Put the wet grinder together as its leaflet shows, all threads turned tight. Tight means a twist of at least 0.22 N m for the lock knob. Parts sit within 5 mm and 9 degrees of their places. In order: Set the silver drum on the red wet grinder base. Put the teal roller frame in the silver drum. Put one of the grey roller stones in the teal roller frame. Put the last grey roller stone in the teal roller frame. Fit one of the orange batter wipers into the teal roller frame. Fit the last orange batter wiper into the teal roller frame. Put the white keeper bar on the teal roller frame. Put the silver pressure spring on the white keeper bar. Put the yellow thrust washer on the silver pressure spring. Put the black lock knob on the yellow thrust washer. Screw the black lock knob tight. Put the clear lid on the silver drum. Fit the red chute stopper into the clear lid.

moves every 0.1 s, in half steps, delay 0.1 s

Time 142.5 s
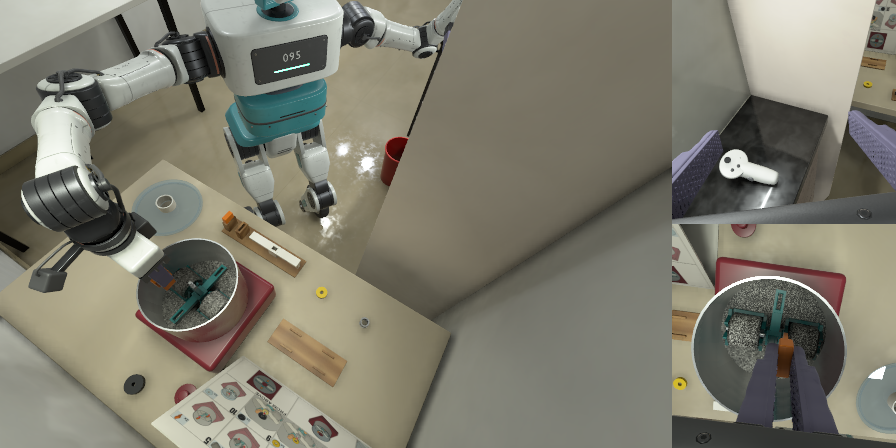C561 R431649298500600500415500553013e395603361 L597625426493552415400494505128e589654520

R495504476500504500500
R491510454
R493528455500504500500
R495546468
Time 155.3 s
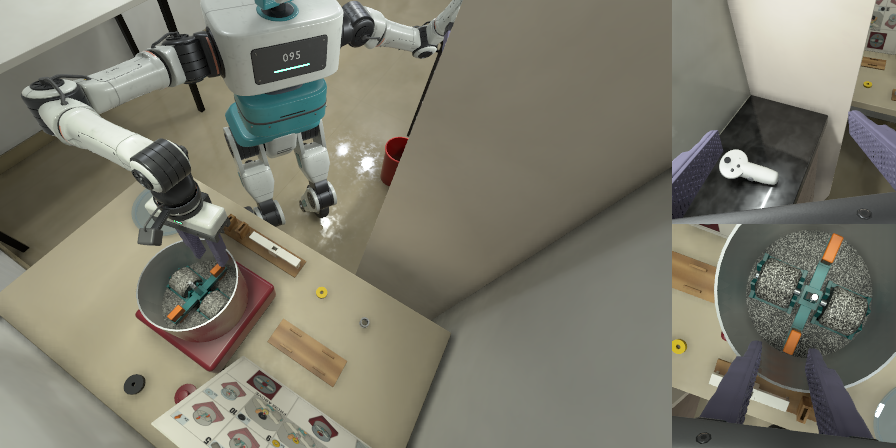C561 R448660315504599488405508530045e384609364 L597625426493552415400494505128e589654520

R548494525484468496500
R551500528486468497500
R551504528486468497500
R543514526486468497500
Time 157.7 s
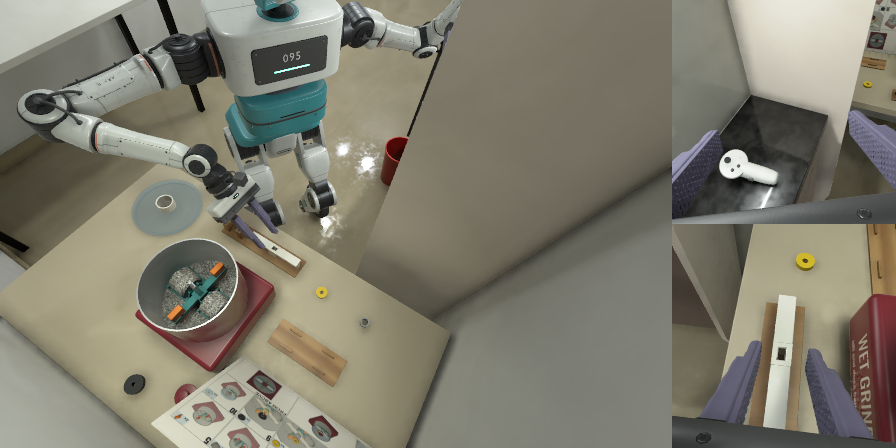C561 R470697344552579467447500415045e362627376 L597625426493552415400494505128e589654520

R504520497500498500500
R507538495
R511548492500498500500
R514550492500498500500
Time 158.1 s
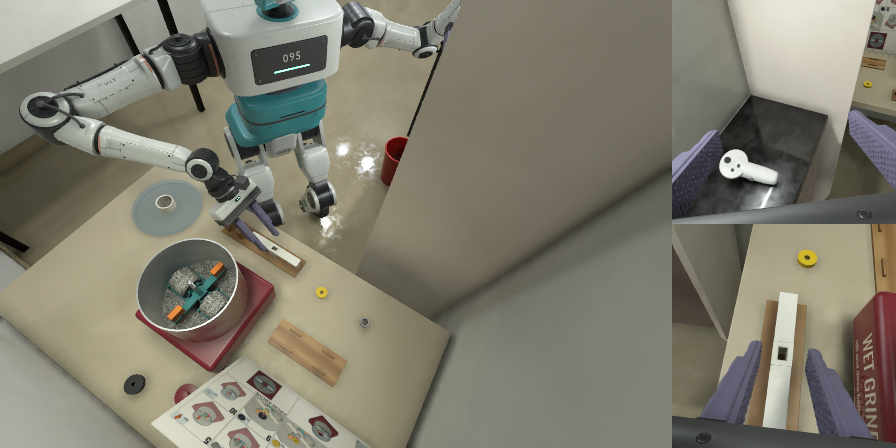C561 R471700344552579468447500415045e364628375 L597625426493552415400494505128e589654520

R508542493
R504530497e512504491
R500514500
hold
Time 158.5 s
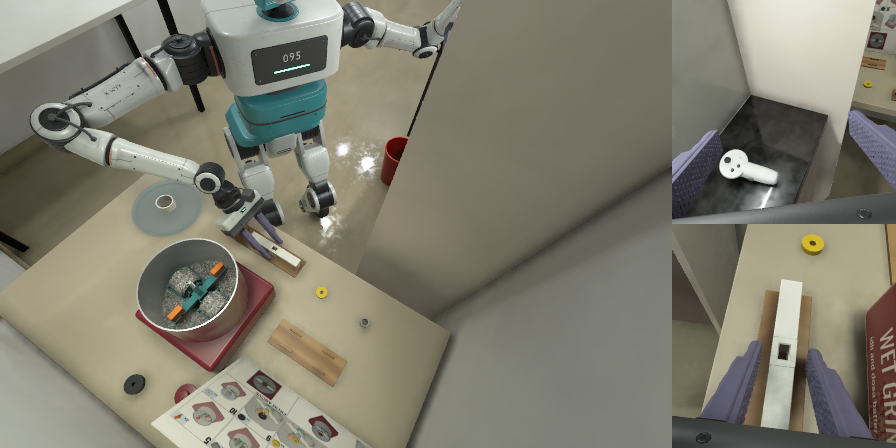C561 R473710343552579468448500415045e368631372 L597625425493552415400494505128e589654520

hold
R501500498500500500460
R501500498500500500460
R501500498500500500460
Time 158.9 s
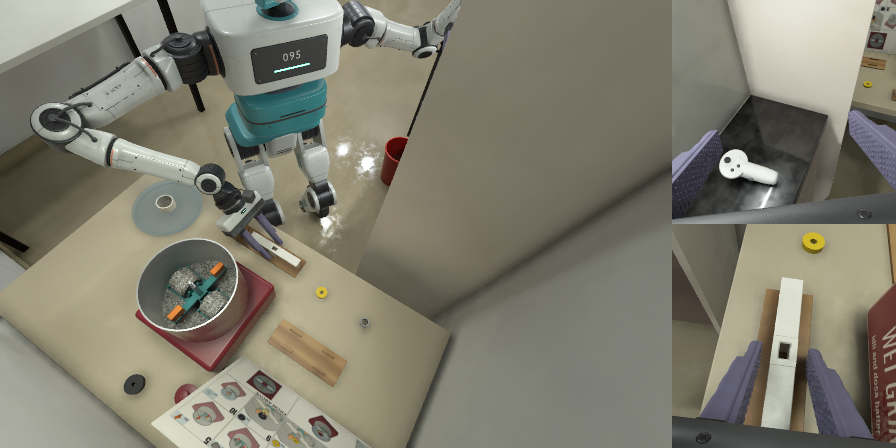C561 R473711343553579468448500415045e368631372 L597625426493552415400494505128e589654520

R500500500
R500500500500500500469
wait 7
R499500502
hold
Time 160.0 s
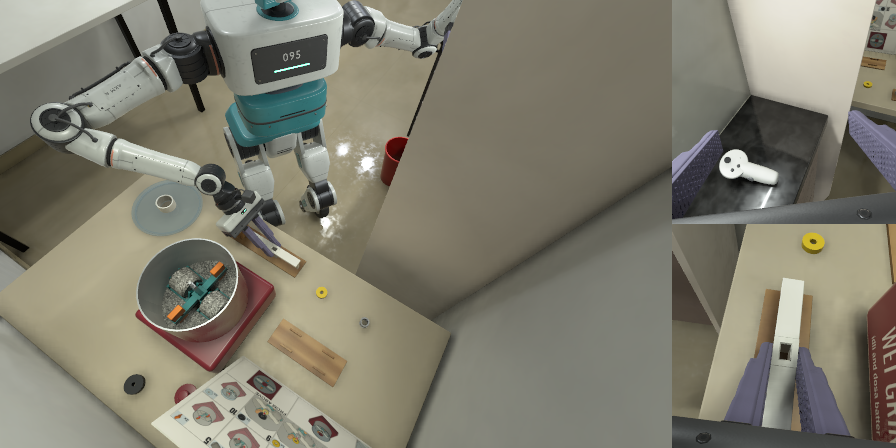C561 R473711343553579468448500415023e368631372 L597625426493552415400494505128e589654520

hold
hold
R500476500
R498448499
R488426498
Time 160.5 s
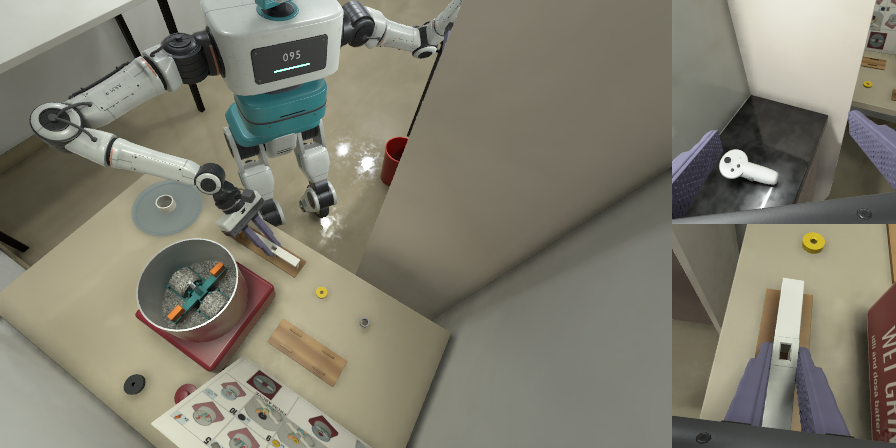C561 R473709343553579468448500415023e367630372 L597625425493552415400494505128e589654520

R474416497
R463410496
R457408492
R455408491500502500500
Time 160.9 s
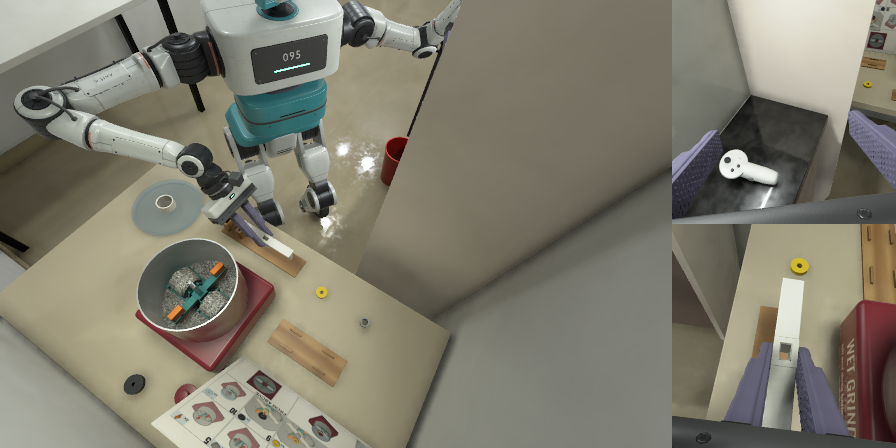C561 R468691342553579468448500415023e360626379 L597625426493552415400494505128e589654520

R455408491
R455408491
R454412484
R450422467
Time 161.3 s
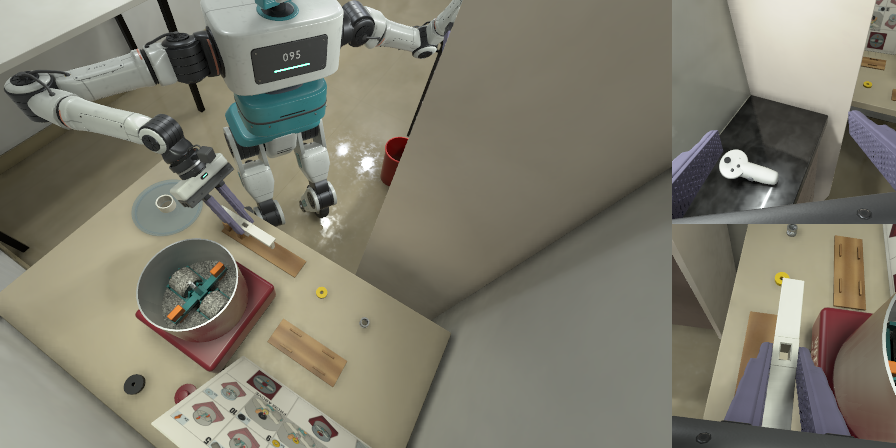C561 R458671340552579468447500415023e352625389 L597625426493552415400494505128e589654520

R446434449
R446452433500502500500
R449470423
R460486432
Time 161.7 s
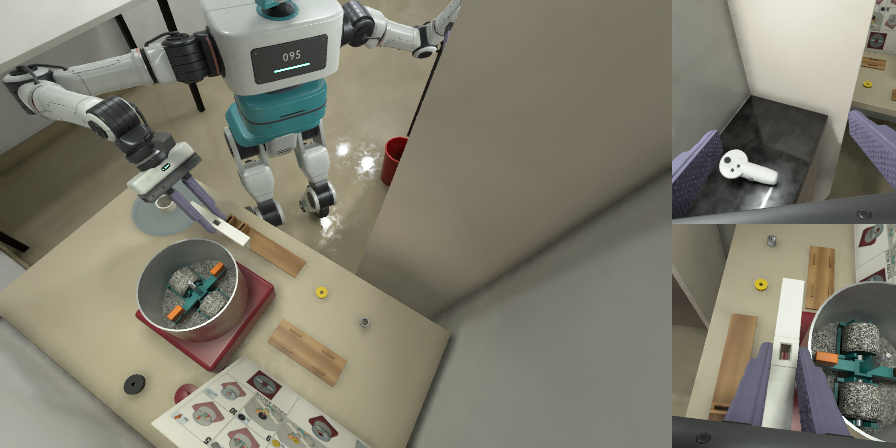C561 R448657333552579468447500415023e351625391 L597625426493552415400494505128e589654520

R474494449
R486496472
hold
hold
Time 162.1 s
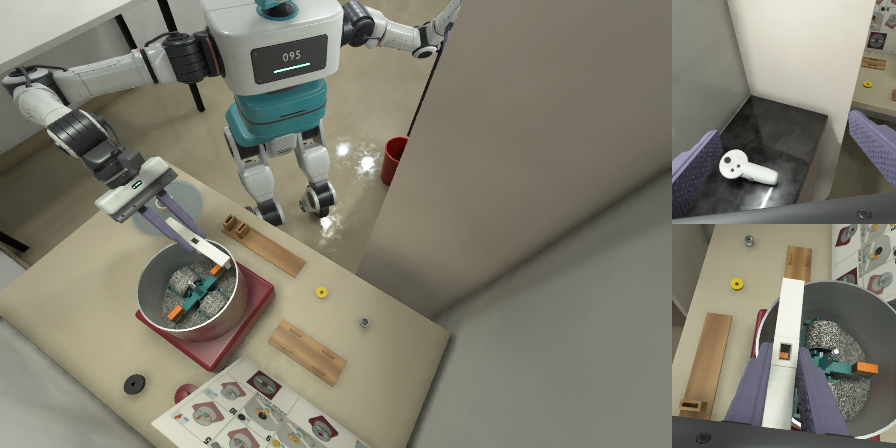C561 R440654319552579468447500415023e352624390 L597625425493552415400494505128e589654520

hold
R496502479500502500500
R493504459
R492506449
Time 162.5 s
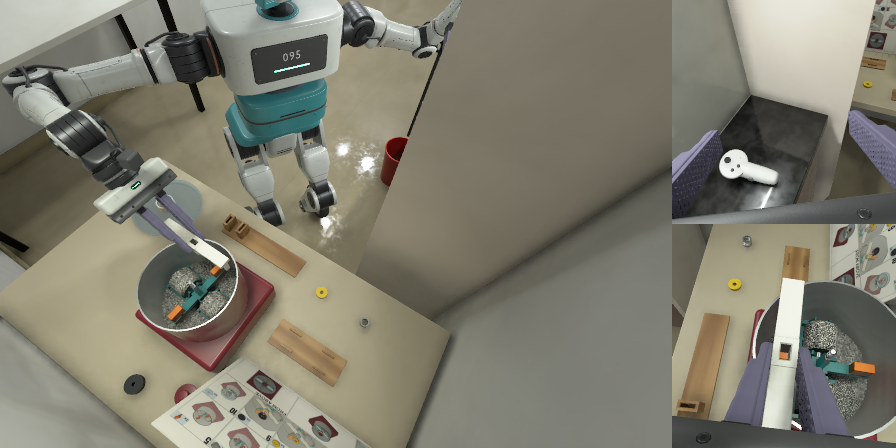C561 R440654319552579467447500415023e352624389 L597625426493552415400494505128e589654520

R493506448500502500500
R492506449
R494506453498502499500
R495514468
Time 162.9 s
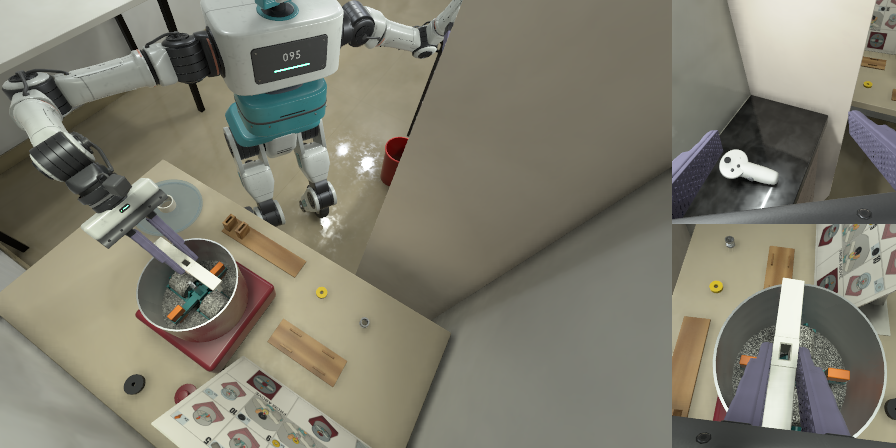C561 R438656307552579467446501416023e356623384 L597625426493552415400494505128e589654520

R495524484
R497526494
R498526499
R500528500
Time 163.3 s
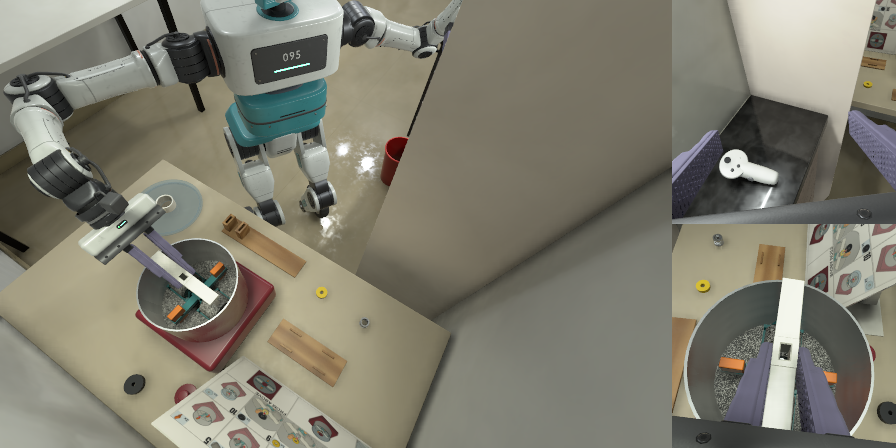C561 R437660302552579466445500416023e357623383 L597625426493552415400494505128e589654520

R500528500
R500526500
R500526500
R500524500
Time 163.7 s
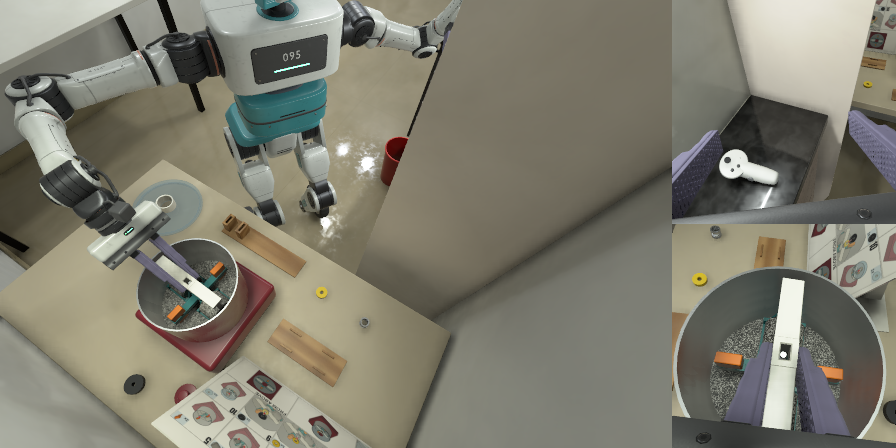C561 R437666302552579466445500416023e356624383 L597625426493552415400494505128e589654520

R499526502
R500526500
R500528500
R500526500
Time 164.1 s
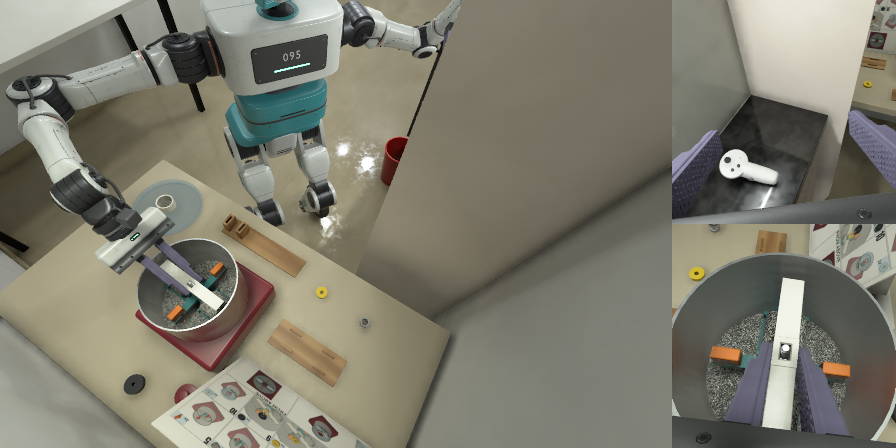C561 R437672302552578466445500416023e356625384 L597625426493552415400494505128e589654520

R500526500
R500526500
R499524502
R500514500
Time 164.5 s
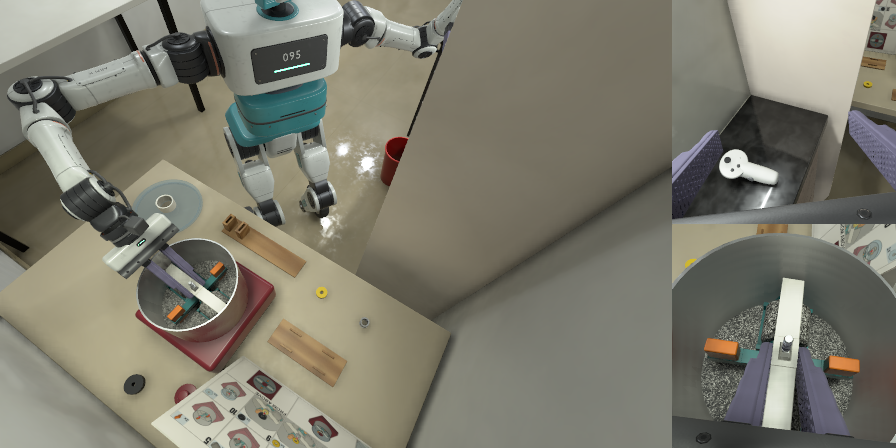C561 R437677302552579466445500416023e356626384 L597625426493552415400494505128e589654520

hold
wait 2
R499504502502500501516
hold
hold
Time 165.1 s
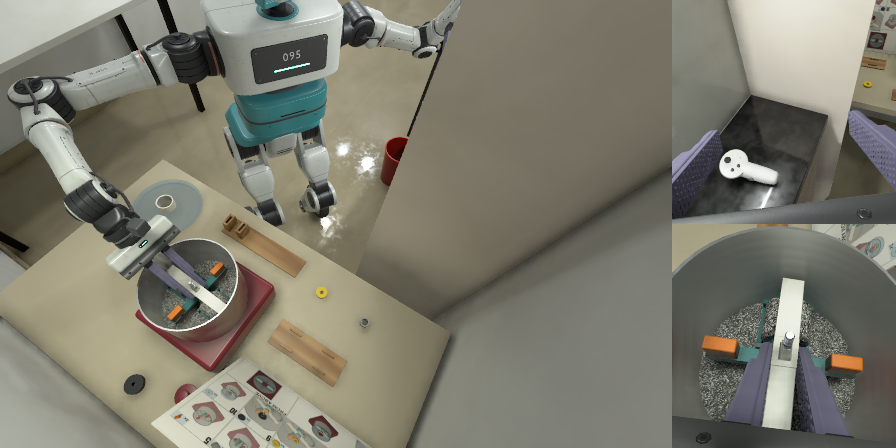C561 R437679302552578466445500416023e356626384 L597625426493552415400494505128e589654520

hold
hold
R500500500
R501486498
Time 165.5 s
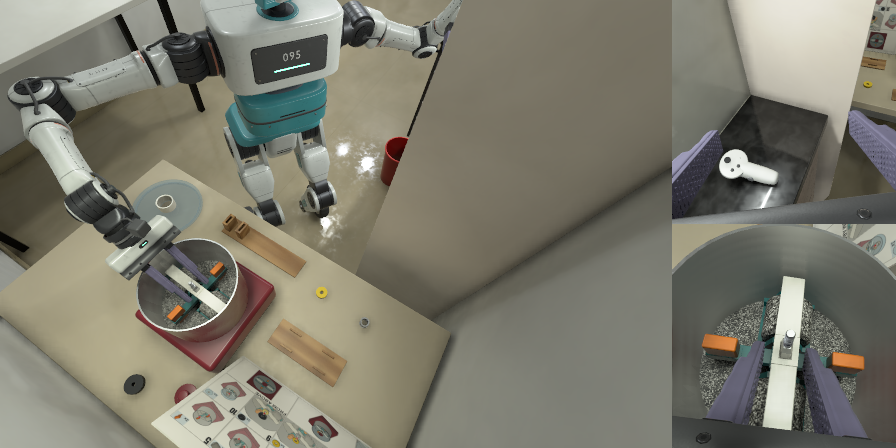C561 R437679302552579466445500416039e356626384 L597625426493552415400494505128e589654520

R501460498
R516438493500502500503
R540428481498504499500
R562430471497504498500e539478460
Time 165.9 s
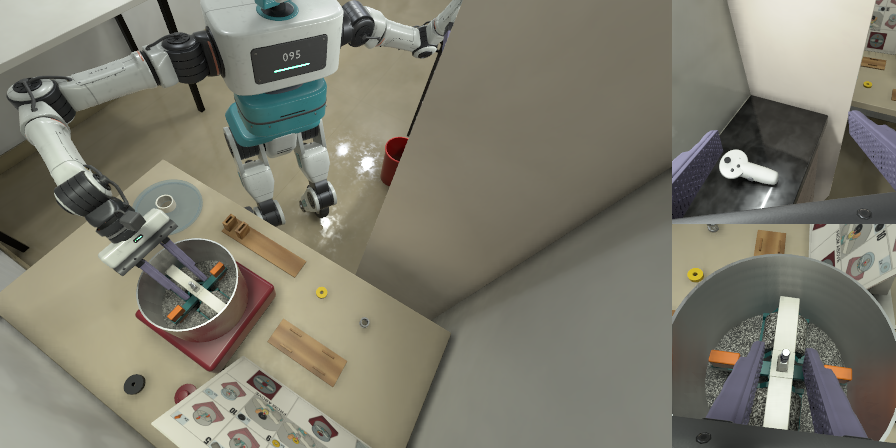C561 R438672301552579466445500417039e357625383 L597625426493552415400494505128e589654520

R572432465497506496500e549468454
R581442465497508496500e558472450
R593458469497508496500e565480449
R598486477496506495500e560484458
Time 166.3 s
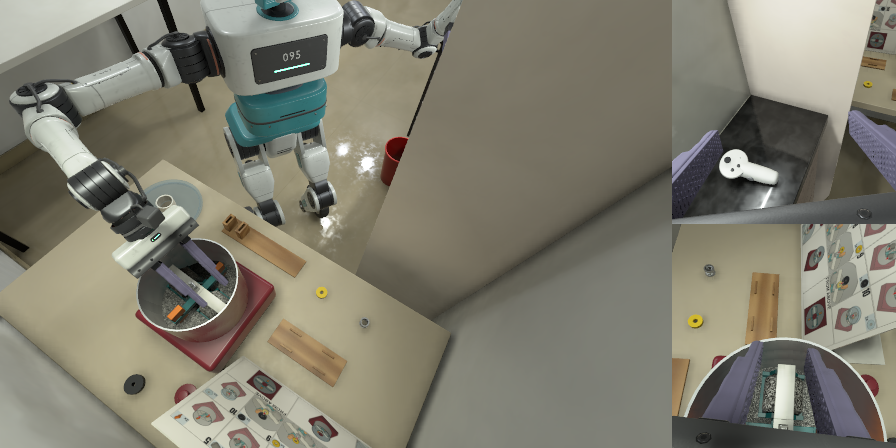C561 R456656293552577462441500420042e367619373 L597625426493552415400494505128e589654520

R599516487495508497500
R596540496495508497500
R592554503496506495500
R588562506496506495500
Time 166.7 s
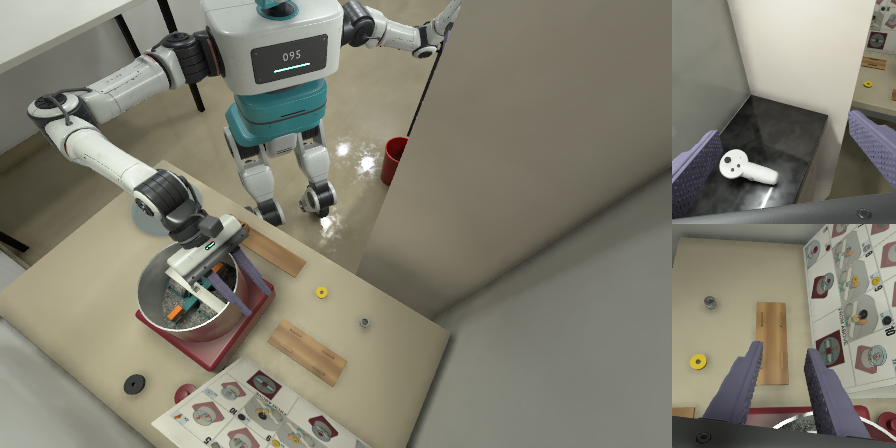C561 R477661291551575457436499423042e380617364 L597625426493552415400494505128e589654520

R587562508496506495500
R587562508496506495500
R587562505497506496500
R587562505497506496500e575518480
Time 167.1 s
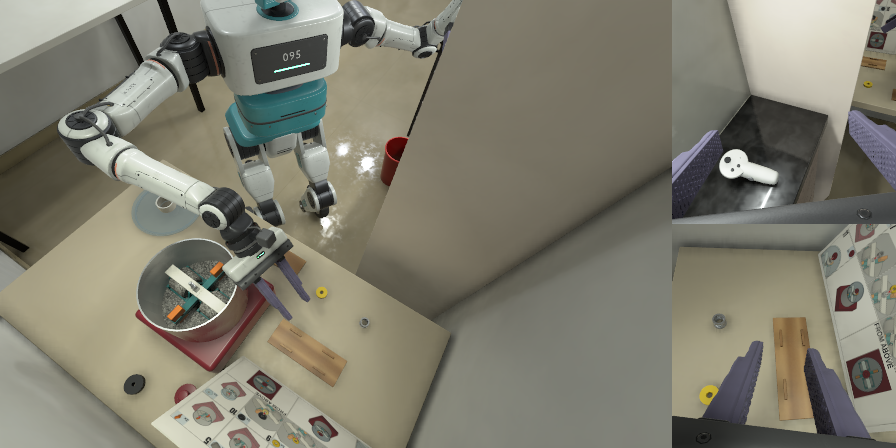C561 R496674292551572453433499426042e393621358 L597625426493552415400494505128e589654520

R586562507496506495500
R586560507496506495500
R587562505497508496500
R587560505497508496500
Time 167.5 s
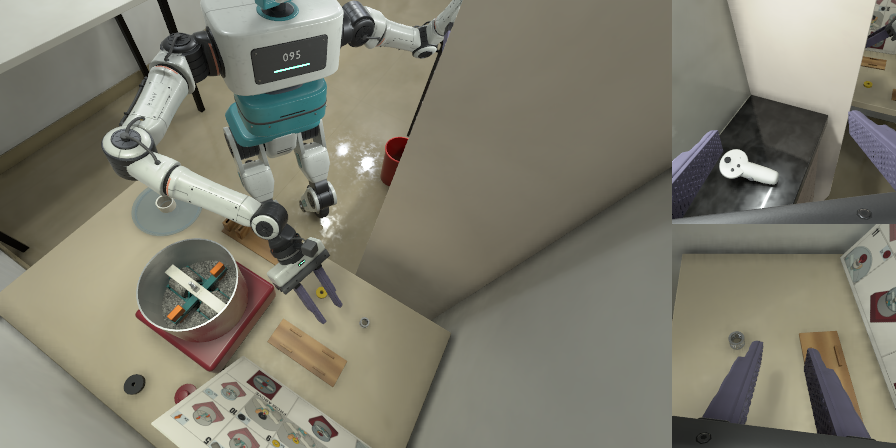C561 R516688293551570449430500429042e410627354 L597625426493552415400494505128e589654520

R586560507497506498500
R577554506495506497500
R560542504
R537526500499502497500
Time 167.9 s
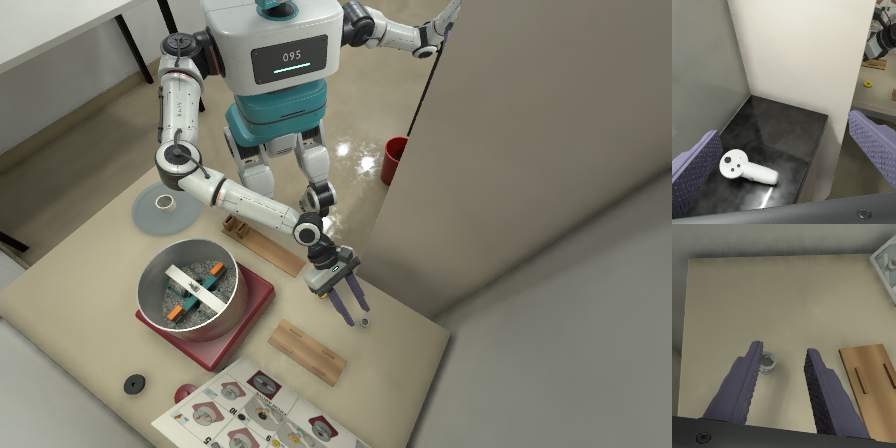C561 R532700294550568446427500432042e429636355 L597625426493552415400494505128e589654520

R514510499
hold
hold
hold
R503518499
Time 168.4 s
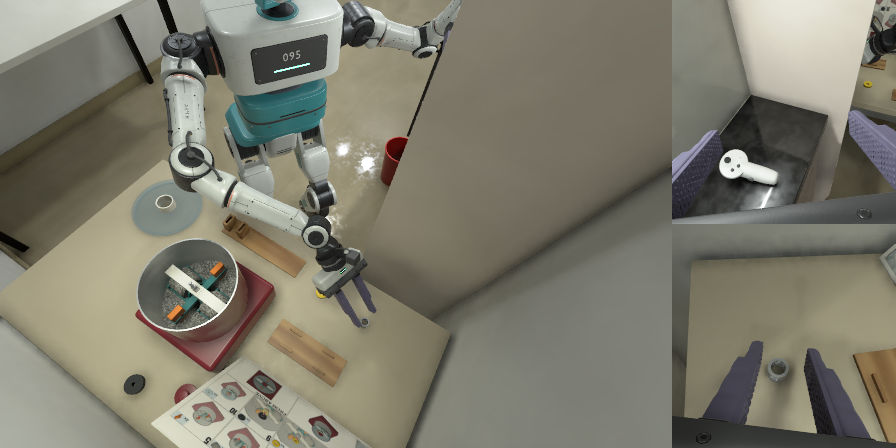C561 R536703295550567445426500433042e435639357 L597625426493552415400494505128e589654520

R506536497e517514507
R508544493e522518510
R510540490e525522512
R507536492e522520510
